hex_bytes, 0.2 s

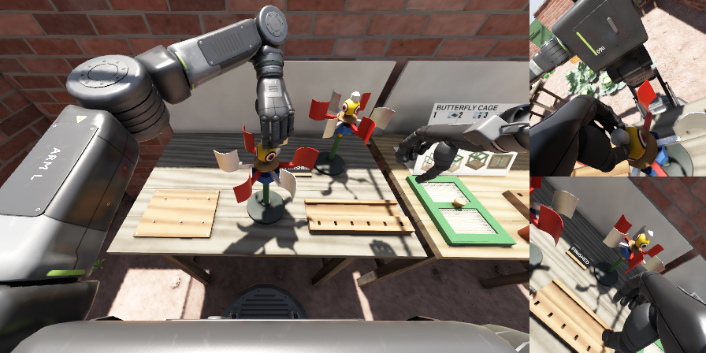R 334 296 274, 0 100 -1, -16 1 99, 46, tips 15 16 124, 20 77 125, 4 77 125, -13 78 122, -28 80 109. L 3 284 359, -3 100 -4, -20 3 98, 19, tips 15 -29 124, 21 -64 126, 4 -62 125, -12 -56 121, -28 -58 109. Base. Head 0 50. Camera 616, 0 77 64, 100 0 0

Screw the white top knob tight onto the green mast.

80080080080080080086B8008008008008008008008008008008008008008008007F48048057F18019D1F51800800800800800800800800800800800800800800800800800800800800
